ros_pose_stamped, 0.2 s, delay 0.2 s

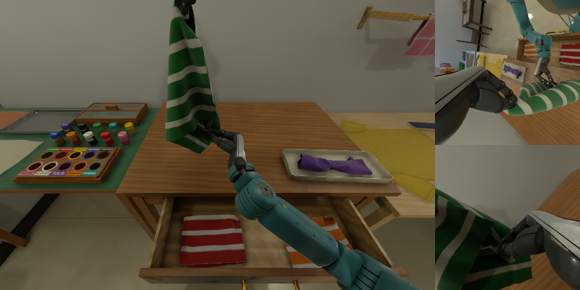R 551 21 1013, 56 83 5, 83 -56 0, 0, tips 15 42 126, 21 51 126, 6 49 127. L 556 61 1304, 49 5 -87, 35 90 25, 0, tips 15 -47 124, 23 -52 126, 3 -44 124. Base. Head 0 42. Camera 177 0 1307, 74 0 -67, 0 -100 0
right_pose: {position: {x: 0.5511, y: 0.0209, z: 1.0132}, orientation: {x: -0.607, y: -0.325, z: -0.640, w: 0.340}}
right_gripper: {position: 0.0000}
right_thumb: {thumb_x: 0.0150, thumb_y: 0.0421, thumb_z: 0.1256}
right_index: {index_x: 0.0211, index_y: 0.0515, index_z: 0.1260}
right_middle: {middle_x: 0.0056, middle_y: 0.0487, middle_z: 0.1266}
left_pose: {position: {x: 0.5555, y: 0.0607, z: 1.3043}, orientation: {x: 0.204, y: 0.946, z: 0.078, w: 0.241}}
left_gripper: {position: 0.0000}
left_thumb: {thumb_x: 0.0153, thumb_y: -0.0466, thumb_z: 0.1238}
left_index: {index_x: 0.0231, index_y: -0.0520, index_z: 0.1257}
left_middle: {middle_x: 0.0031, middle_y: -0.0440, middle_z: 0.1242}
base: {forward: 0.0000, left: 0.0000, turn_left: 0.000}
head: {pan: 0.001, tilt: 0.734}

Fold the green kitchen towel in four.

right_pose: {position: {x: 0.5472, y: 0.0168, z: 1.0070}, orientation: {x: -0.611, y: -0.359, z: -0.609, w: 0.355}}
right_thumb: {thumb_x: 0.0185, thumb_y: 0.0769, thumb_z: 0.1096}
right_index: {index_x: 0.0190, index_y: 0.0287, index_z: 0.1154}
right_middle: {middle_x: 0.0049, middle_y: 0.0363, middle_z: 0.1200}
left_pose: {position: {x: 0.5467, y: 0.0701, z: 1.2953}, orientation: {x: 0.306, y: 0.913, z: 0.135, w: 0.233}}
left_thumb: {thumb_x: 0.0187, thumb_y: -0.0738, thumb_z: 0.1096}
left_index: {index_x: 0.0193, index_y: -0.0311, index_z: 0.1156}
left_middle: {middle_x: 0.0055, middle_y: -0.0366, middle_z: 0.1194}
